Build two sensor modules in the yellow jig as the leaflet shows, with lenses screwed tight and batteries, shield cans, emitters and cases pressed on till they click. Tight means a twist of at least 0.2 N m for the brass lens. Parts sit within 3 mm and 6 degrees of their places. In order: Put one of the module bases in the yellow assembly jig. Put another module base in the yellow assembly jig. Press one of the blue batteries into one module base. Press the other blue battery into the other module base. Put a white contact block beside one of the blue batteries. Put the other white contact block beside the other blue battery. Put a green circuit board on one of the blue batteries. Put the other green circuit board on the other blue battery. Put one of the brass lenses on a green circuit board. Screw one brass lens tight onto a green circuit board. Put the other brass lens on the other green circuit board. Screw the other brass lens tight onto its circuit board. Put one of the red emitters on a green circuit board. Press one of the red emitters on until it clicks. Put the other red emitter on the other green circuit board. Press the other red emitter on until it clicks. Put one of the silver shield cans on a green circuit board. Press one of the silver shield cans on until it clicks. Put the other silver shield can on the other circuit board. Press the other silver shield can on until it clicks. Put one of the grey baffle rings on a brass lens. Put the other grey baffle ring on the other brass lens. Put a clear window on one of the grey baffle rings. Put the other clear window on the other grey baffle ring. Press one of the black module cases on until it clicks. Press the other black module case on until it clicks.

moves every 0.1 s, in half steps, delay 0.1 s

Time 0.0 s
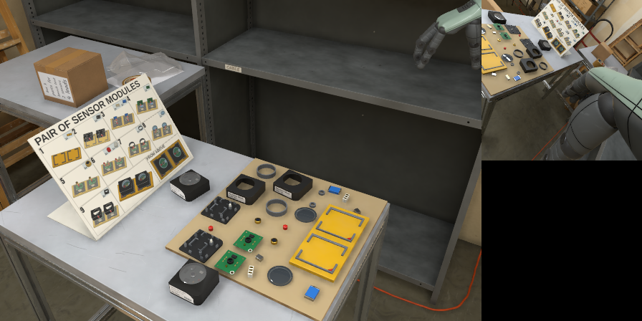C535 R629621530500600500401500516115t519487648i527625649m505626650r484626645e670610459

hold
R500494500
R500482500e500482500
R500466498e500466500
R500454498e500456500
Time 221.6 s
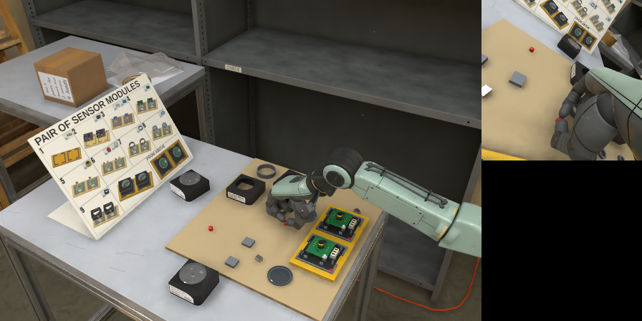C535 R520695463498600503428496569000t522543628i525568631m508553577r486550569e619649397

R546470427500494500500t501506497i500494497m500501499r500501499
R552486417500494500500
R549496424498494499500
R541500439498494499500
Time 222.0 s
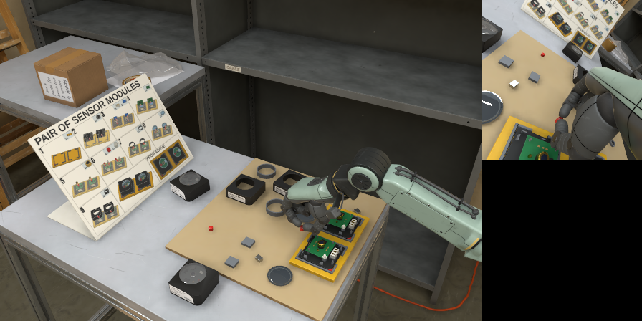C535 R531688446497600503425495566000t522543629i524567631m508554576r486551567e634652387

R525506459
R512514481
R503518495
R500520498
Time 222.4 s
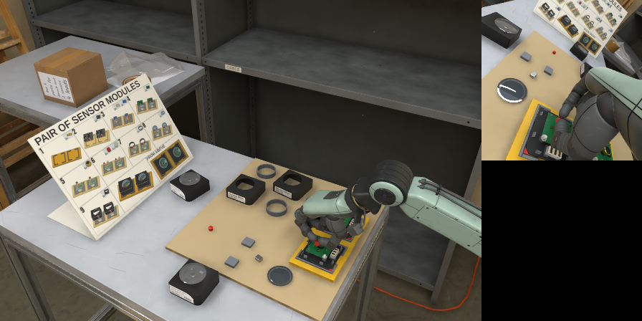C535 R536689438497600503424496565000t522543629i524567631m508554576r486551567e639651385

R500514500
R502506500
hold
hold
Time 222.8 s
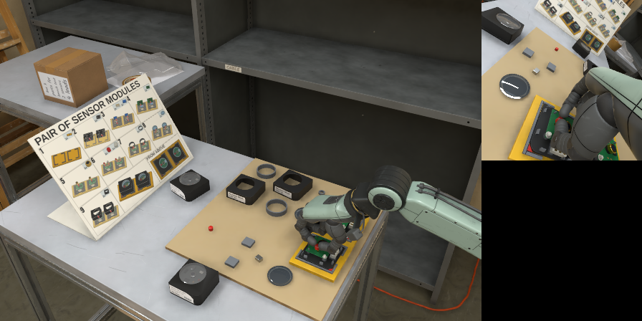C535 R536692438497600502424496565000t522543629i524567631m508554576r486551567e640651384

hold
R500504500
R502508500
hold
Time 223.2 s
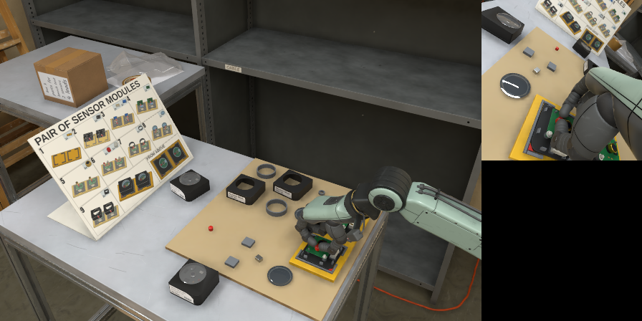C535 R536692438497600502424497565000t522543629i524567631m508554576r486551567e640651384

R502502500
R500504500
R500508500
hold
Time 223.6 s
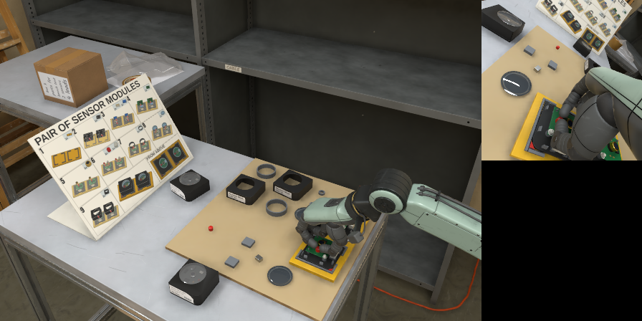C535 R536694438497600502424496565000t522543629i524567631m508554576r486551567e641651384

hold
Rt501505498i501496498
Rt500502499i500499499
R501502498t500499500i500501500
R501500498
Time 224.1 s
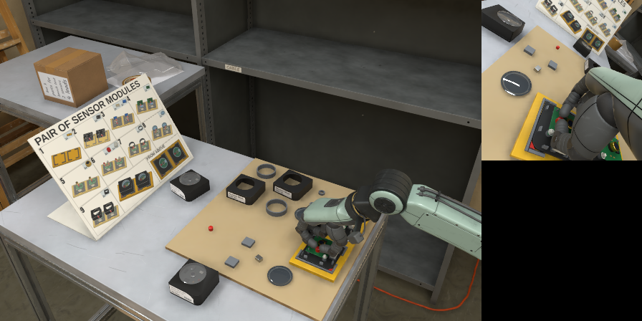C535 R536694438497600502424496565000t522543629i524568631m508554576r486551567e641651384

R500496500t500498500i500501500
R498492500500500498500t500498500i500502500
R498490500t500496500i499504500m500499502r500499502
R498490500498500499500i499505500m500499506r500498506
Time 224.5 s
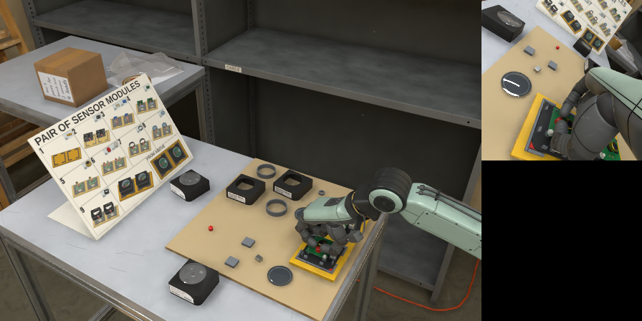C535 R536692438498600502424497565002t522541629i524570631m508554576r486551567e640651384

Rt500499500m500500507r500498509
Rm500500507r500498508
Rm500500507r500499506
Rm500500503
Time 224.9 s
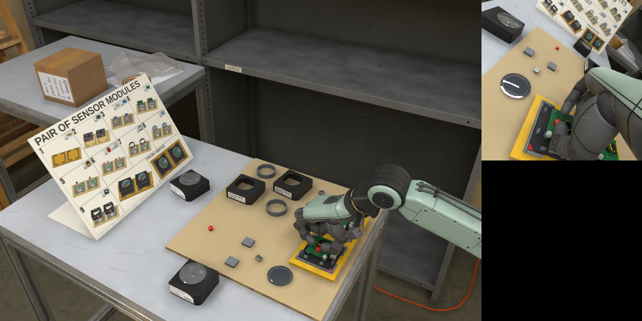C535 R536692438498600501424498565006t522539629i524574631m508553584r487548577e639652385

Rt500502500i500498500m500499504r500500502
Rt500505500i501495500
Ri501495500
Ri501495500
